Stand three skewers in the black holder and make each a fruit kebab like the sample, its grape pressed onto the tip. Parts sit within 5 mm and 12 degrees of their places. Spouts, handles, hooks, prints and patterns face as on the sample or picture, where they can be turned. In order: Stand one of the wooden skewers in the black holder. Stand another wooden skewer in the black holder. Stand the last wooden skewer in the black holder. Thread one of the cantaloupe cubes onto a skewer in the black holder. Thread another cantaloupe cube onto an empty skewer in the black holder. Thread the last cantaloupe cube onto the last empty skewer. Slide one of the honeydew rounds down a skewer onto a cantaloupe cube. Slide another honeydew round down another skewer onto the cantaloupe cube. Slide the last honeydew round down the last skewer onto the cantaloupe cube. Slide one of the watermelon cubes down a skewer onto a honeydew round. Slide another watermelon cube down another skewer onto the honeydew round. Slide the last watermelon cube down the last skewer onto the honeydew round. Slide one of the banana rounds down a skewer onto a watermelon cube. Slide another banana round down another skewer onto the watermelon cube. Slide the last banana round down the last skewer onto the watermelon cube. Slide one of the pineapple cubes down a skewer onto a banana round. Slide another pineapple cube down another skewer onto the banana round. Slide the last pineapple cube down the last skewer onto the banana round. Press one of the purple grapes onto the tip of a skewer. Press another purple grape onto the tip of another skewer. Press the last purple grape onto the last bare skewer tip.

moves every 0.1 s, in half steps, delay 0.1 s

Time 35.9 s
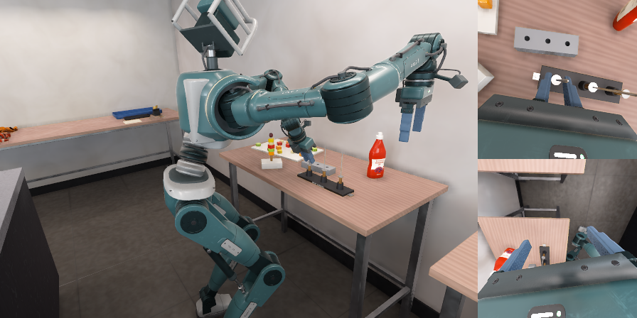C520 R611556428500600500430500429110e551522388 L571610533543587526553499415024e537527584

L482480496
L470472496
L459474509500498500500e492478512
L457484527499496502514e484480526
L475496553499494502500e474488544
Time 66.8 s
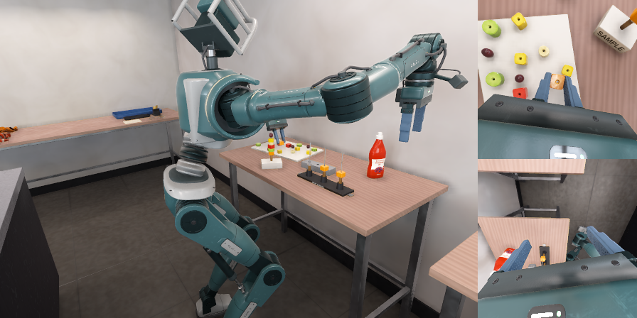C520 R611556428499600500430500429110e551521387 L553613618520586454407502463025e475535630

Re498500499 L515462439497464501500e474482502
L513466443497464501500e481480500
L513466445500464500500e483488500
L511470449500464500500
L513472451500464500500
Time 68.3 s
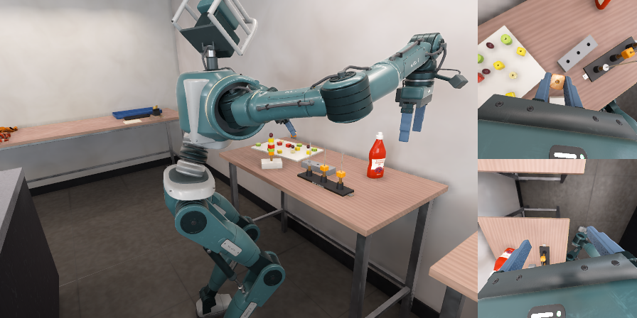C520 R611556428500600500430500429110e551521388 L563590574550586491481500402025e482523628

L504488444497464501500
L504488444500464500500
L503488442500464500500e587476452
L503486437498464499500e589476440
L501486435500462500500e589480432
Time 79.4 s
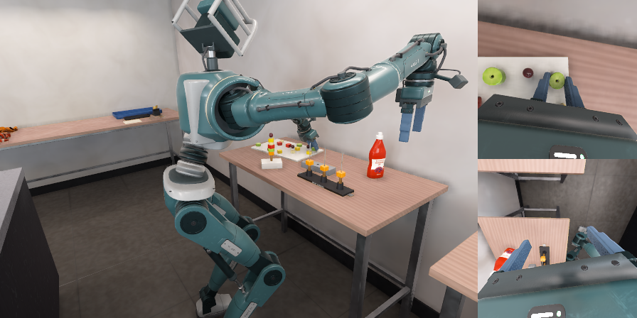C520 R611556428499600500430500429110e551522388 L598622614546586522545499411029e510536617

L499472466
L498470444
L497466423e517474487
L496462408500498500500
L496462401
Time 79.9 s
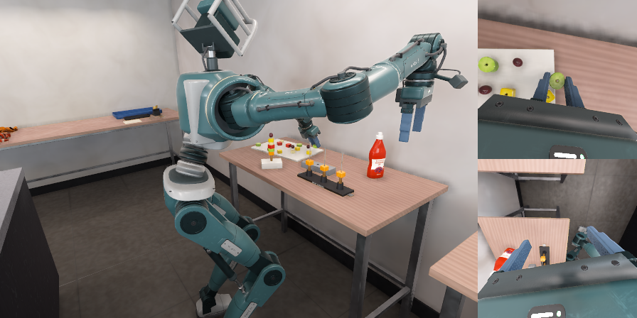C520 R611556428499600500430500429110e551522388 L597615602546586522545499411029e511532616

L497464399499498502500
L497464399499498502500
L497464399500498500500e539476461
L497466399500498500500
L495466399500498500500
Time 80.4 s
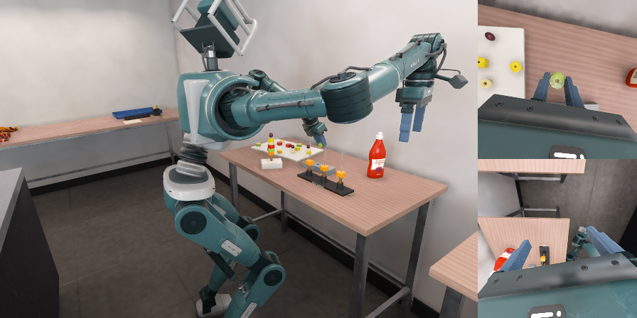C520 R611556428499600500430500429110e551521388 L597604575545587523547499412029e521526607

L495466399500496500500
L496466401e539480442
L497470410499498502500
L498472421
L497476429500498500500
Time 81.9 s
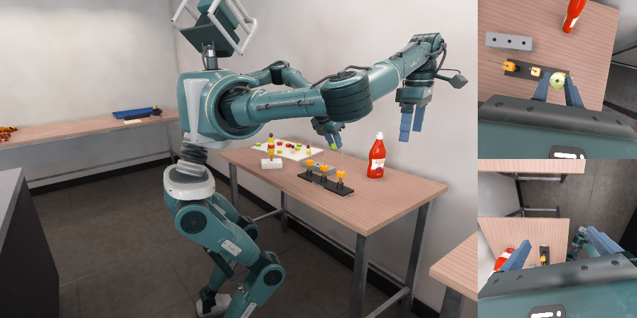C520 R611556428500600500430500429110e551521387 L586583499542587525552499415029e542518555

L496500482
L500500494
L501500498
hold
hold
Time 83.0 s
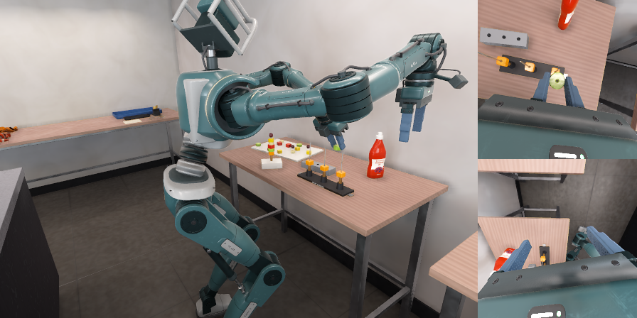C520 R611556428500600500430500429110e551521387 L588583495542587525552499415029e542518551

L526510516
L514514509
L505516504
L502518501
L500518500
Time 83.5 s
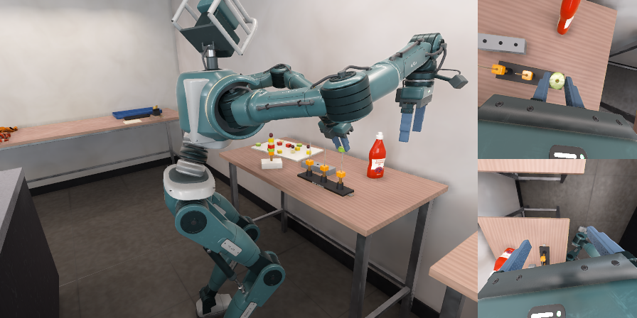C520 R611556428500600500430500429110e551521387 L593586498542587525552499415029e543521552

L500514500
L498512499
hold
hold
hold
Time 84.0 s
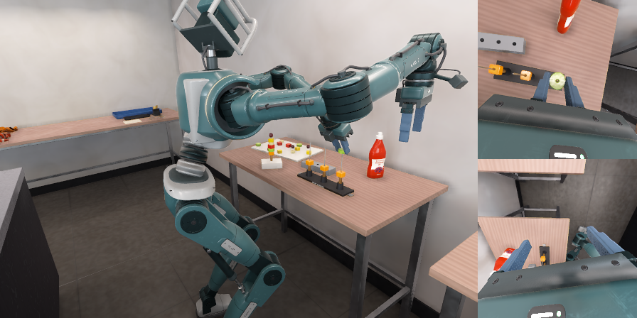C520 R611556428500600500430500429110e551521387 L593588498543587525552499415029e543522552

L500504500500500500514
L500502500
L500498500
L500496500499498502500
hold
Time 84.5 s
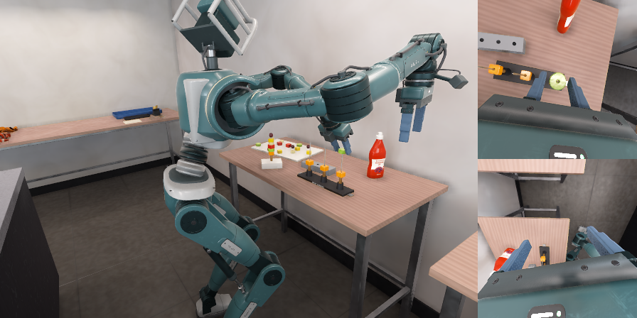C520 R611556428499600500430500429110e551521387 L593588498543587525552499415043e543522552

L500500500499500504500
L498498499495502509500
L500494500491500514500
L500494500490500518500
L500494500489500519500
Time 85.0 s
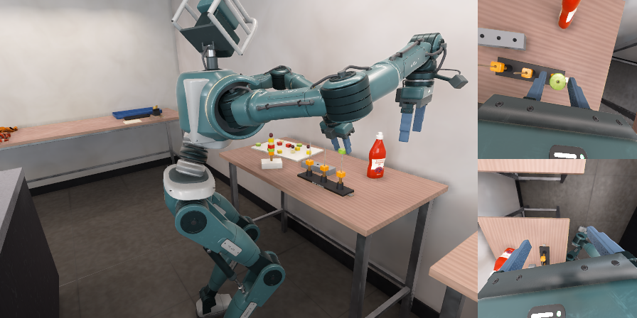C520 R611556428500600500430500429110e551521387 L593587498535591521553499415043e543523553

L500494500489500519500
L500494500487500519500
L498494499487500519500
L500494500489500519500
L500496500489500519500
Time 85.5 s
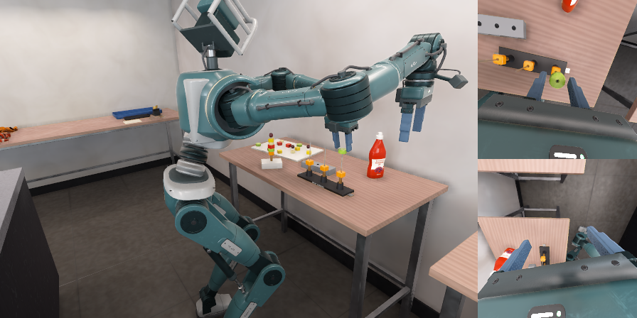C520 R611556428500600500430500429110e551521387 L593585498517598509553499415043e543525556

L500498500489500519500
L500498500490500518500
L498500499490500516500
L499500497492500510500
L500500500496500505500
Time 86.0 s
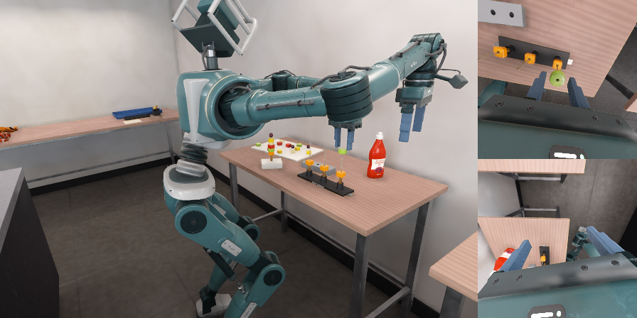C520 R611556428500600500430500429110e551521387 L593585498501600499553499415043e544528555

hold
hold
L500500500500500500470
hold
hold
hold
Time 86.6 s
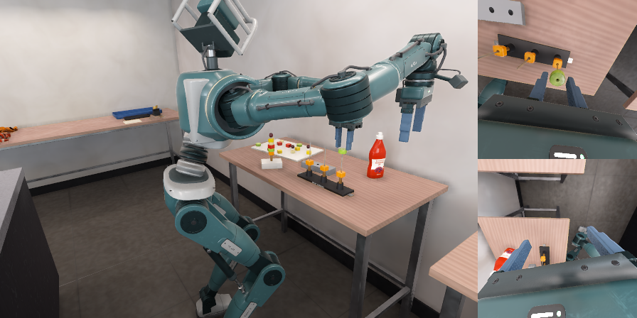C520 R611556428500600500430500429110e551521387 L593585498500600498552499415032e544529555

hold
hold
hold
L500504500
L500508500
L500514500
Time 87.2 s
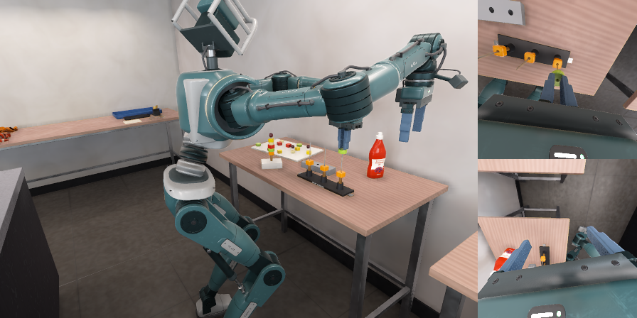C520 R611556428500600500430500429110e551521387 L593585498500600498552499415013e544529555

L502520501
L501524503
L499524502
hold
hold
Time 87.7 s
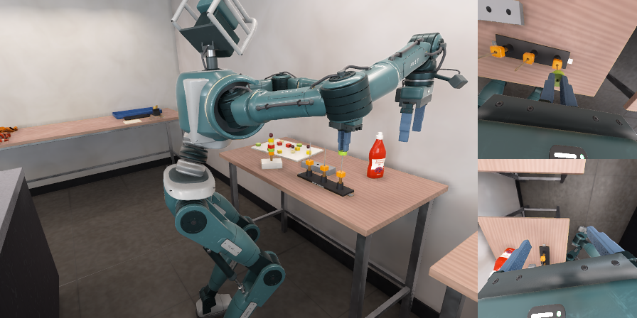C520 R610556428500600500430500429110e551521387 L593587498500600498552498415013e544530555

hold
L500520500
L500528500
L499546502
L499564502
L499574502
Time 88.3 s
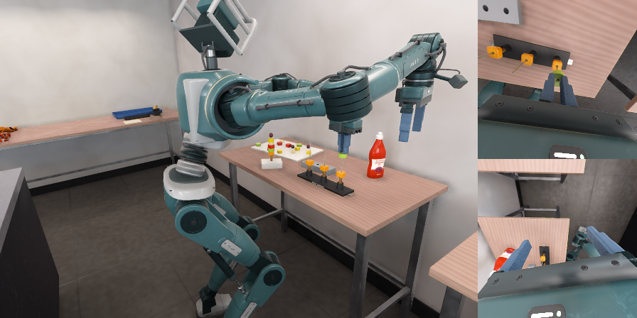C520 R610556428500600500430500429110e551521387 L593590498500600498552498415013e544532555

L498576499
L497566501
L499552502
L499538502
L499528502
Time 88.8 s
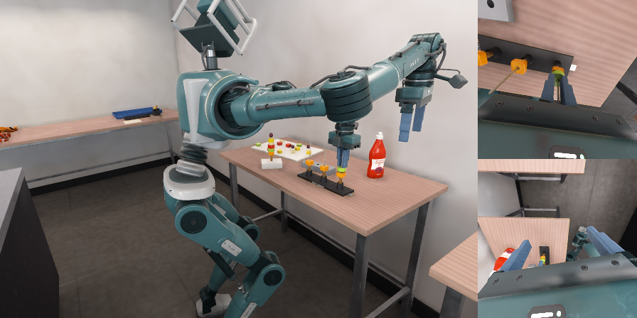C520 R610556428500600500430500429110e551521387 L593604498500600498553498415013e544539554

hold
hold
L499508502
L498496499
L496492499
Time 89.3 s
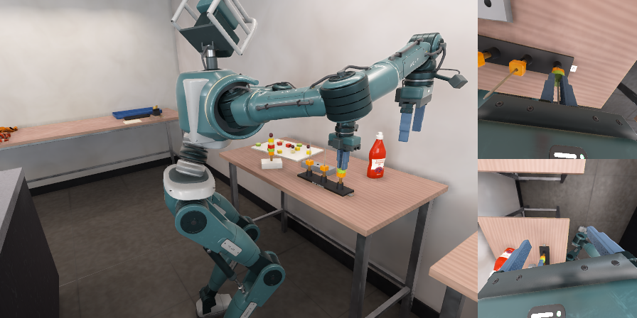C520 R610556428500600500430500429110e551521387 L593605498500600498553498415013e544540554

L491490495
L479484486
L468478483
L459474496
L454476518501500498530
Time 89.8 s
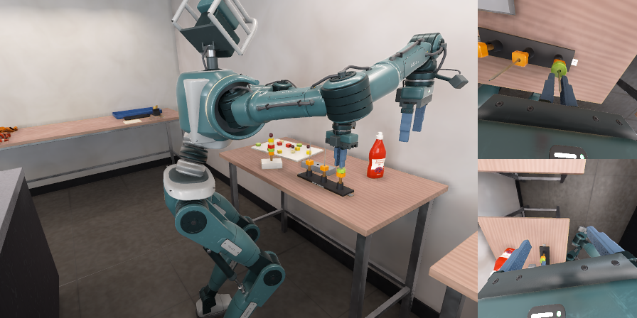C520 R611556428499600500430500429110e551521387 L589601495500600498552499415013e544537555

L455478550503500497500
L462484572503500497500
L486490578504500495500
L512498574504502495500
L538506574504502495500
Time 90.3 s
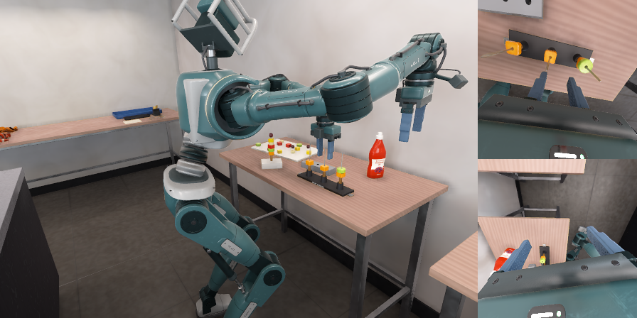C520 R611556428500600500430500429110e551521387 L579596509504600500552498415043e541532574

L550510581505502493500
L542514593505502491500
L525514604508502490500
L511514608508502488500
L503512607506502487500
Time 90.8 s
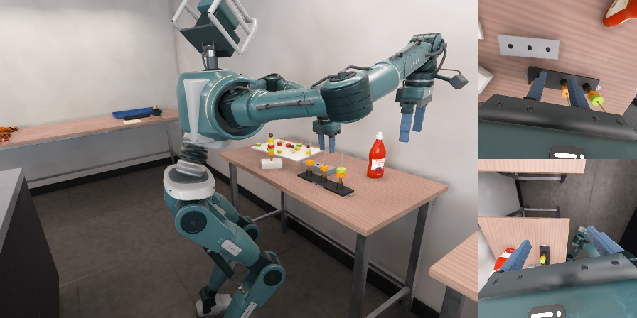C520 R611556428499600500430500429110e551521387 L589599533511599505551499414043e536532588

L497514607506502487500
L494512608506502487500
L492512607506502489500e447492562
L490514607508502490500e441494560
L489514606508502488500e438502557
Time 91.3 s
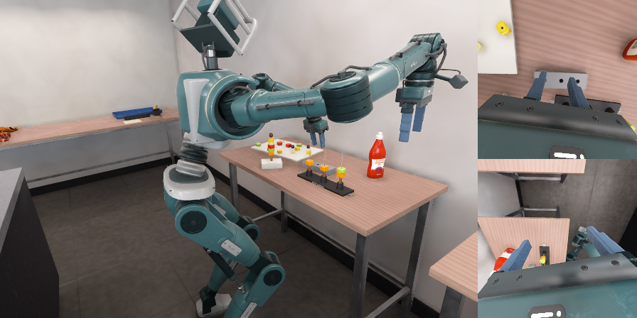C520 R611556428499600500430500429110e551521387 L588602563523597511549498413043e522531607

L488514608506502487500e435508554
L490514609506502487500e435506547
L490516607506502489500e437508542
L490516607506502489500e439508534
L490518607506500489500e443506529
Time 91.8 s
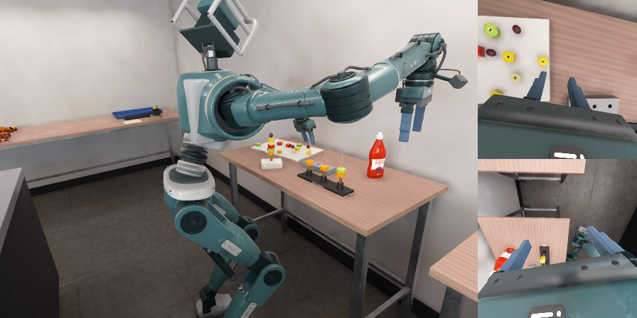C520 R611556428499600500430500429110e551521387 L585606593534592517547499412043e504533620

L492522607506500489500
L495522606505502491500
L496524604505502493500
L498526599503500492500
L501526583502500494500
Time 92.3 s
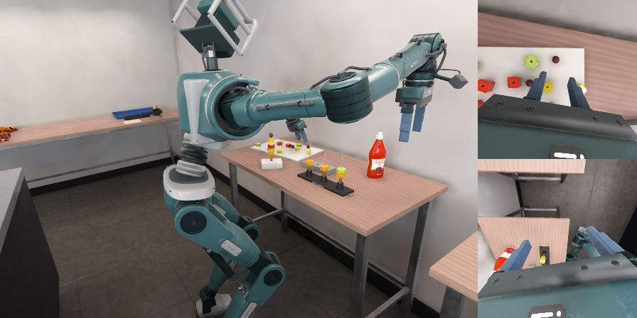C520 R611556428500600500430500429110e551521388 L582612623543588521545499411043e491536626

L501524564
L501516539503500499500
L500510517
hold
hold
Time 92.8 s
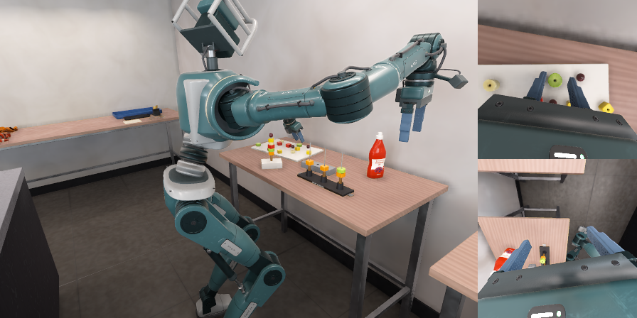C520 R611556428500600500430500429110e551521388 L582617638545586522545499411043e489539627

L500500500
L500500500
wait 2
L500504500
L499510502e503500499
L497522501e505500498
L500528500
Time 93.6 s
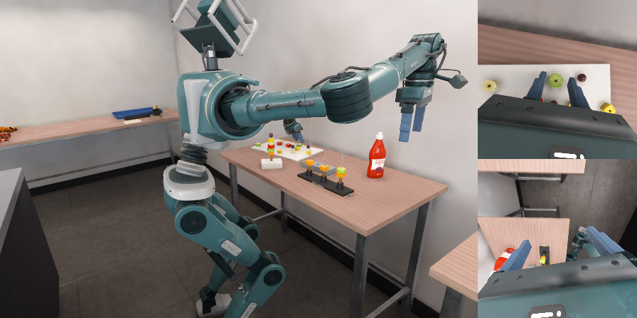C520 R611556428500600500430500429110e551521388 L582618638545586522546499411043e489539627

L500524500
L500514500
L500506500
hold
hold
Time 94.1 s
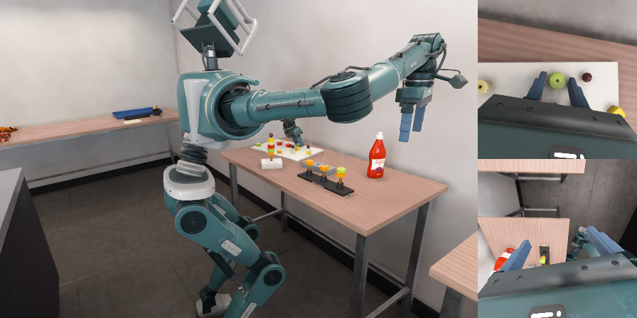C520 R611556428500600500430500429110e551521387 L582624638545586522545499411043e491541626

L500500500498500499497
L500500500498500499496
L499500502500500500500
L499500502502500501497
hold
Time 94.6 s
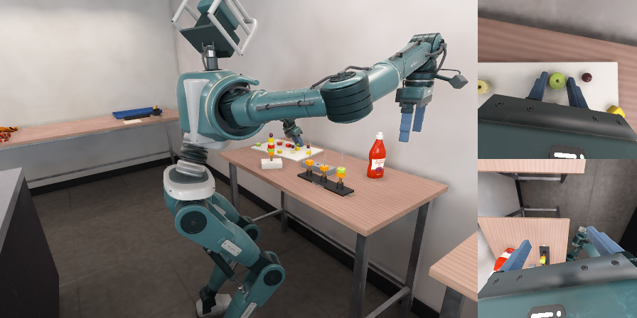C520 R611556428499600500430500429110e551521387 L582624638546586522545499411036e491541626

L501500498500500500497
hold
L500500500500500500497
hold
hold
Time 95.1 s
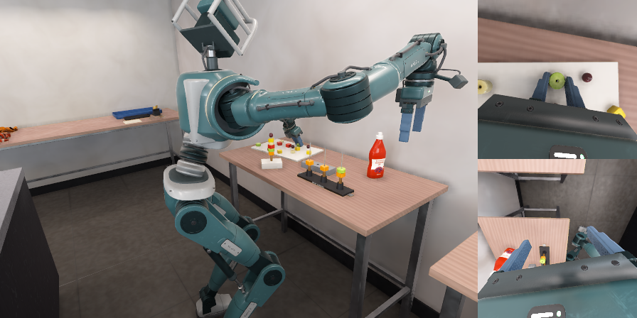C520 R611556428500600500430500429110e551521387 L582624638545586522545499411031e491541626

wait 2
L500494500
L500488500
L500480494
L499476485
L499470466
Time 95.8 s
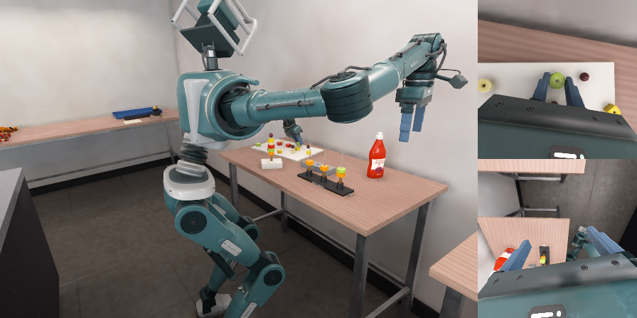C520 R611556428499600500430500429110e551521388 L582620637545586522545499411030e490540626

L499466442
L498462421
L496460408500498500500e504482499
L496460401e514482496
L497458399500498500500e526482492
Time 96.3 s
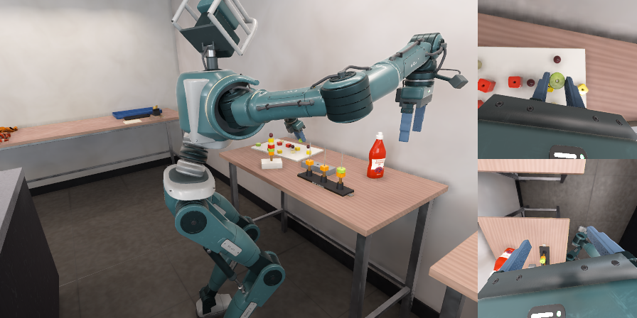C520 R611556428500600500430500429110e551521388 L581610618545586523546499411030e489536627

L497460399
L497460399500498500500
L497462399
L495462399499498502500
L495462399499496502500e557482469
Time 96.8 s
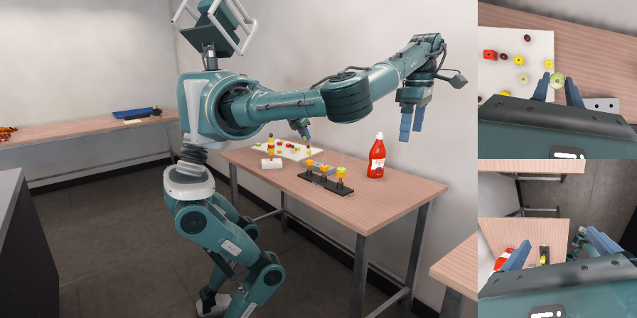C520 R611556428499600500430500429110e551521388 L580599589545586524548499412030e498533623

L496462401e559478465
L497466410500498500500e555480462
L497470416498498499500
L496470414
L494466407500498500500
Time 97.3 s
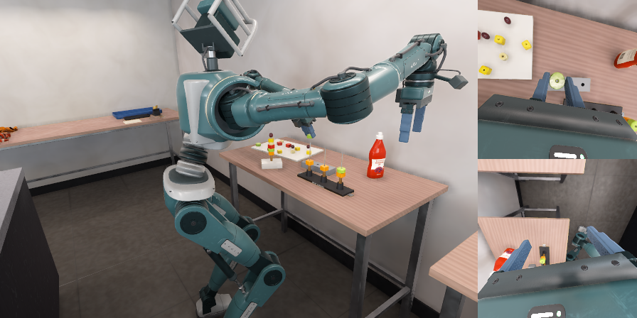C520 R611556428499600500430500429110e551522388 L580590564544587524550499413030e514528614

L492470400
L491474397500498500500e562484424
L487480396500498500500e557484420
L485486395499498502500e552492417
L485494395499498502500e547500413
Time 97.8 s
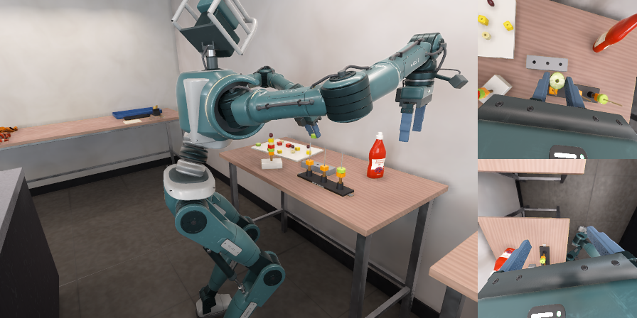C520 R611556428500600500430500429110e551521387 L577583536543587525551499414030e531524595

L487496398e540498408
L490498414
L494500432
L495502458
L498500480
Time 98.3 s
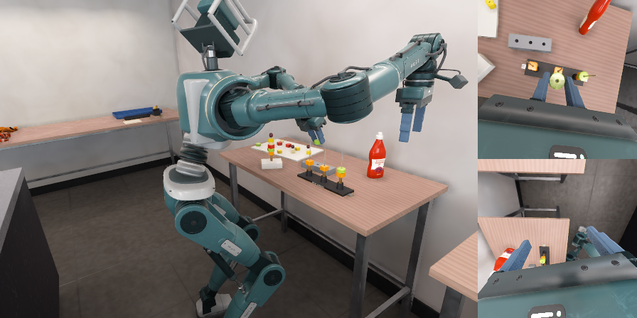C520 R611556428499600500430500429110e551521388 L574582512542587526552500415030e541524573

L500500494498500499500
hold
L500500500
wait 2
L505500504
L511500506
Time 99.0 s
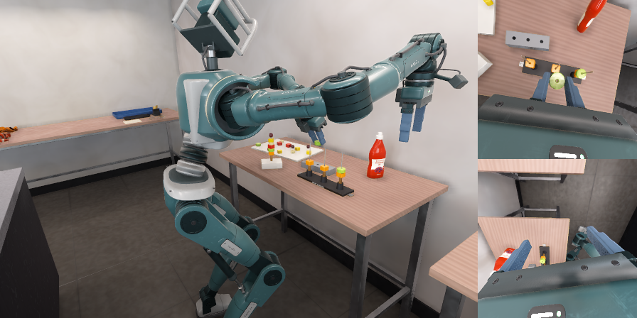C520 R611556428500600500430500429110e551521388 L574582511542587525552499415030e541524571

L523502514
L533504522
L533506522
L526510516
L514514507
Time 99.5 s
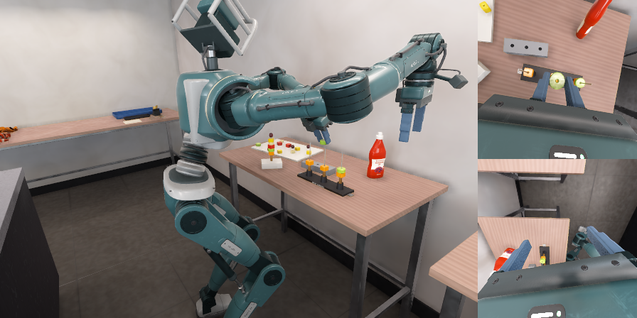C520 R611556428500600500430500429110e551521388 L581583515542587525552499415030e540525574

L506516502
L500518500
L500518500
L500514500
L500510500
